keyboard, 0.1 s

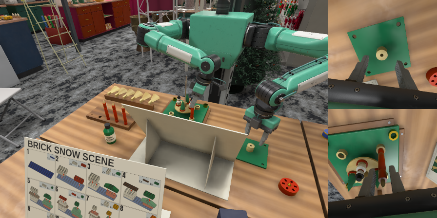R 128 482 730, -25 96 9, -35 0 -94, 27. L 351 527 535, 0 100 0, 59 0 -80, 54. Base. Camera 606, -2 57 82, 100 3 0

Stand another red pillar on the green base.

R> d1 r3
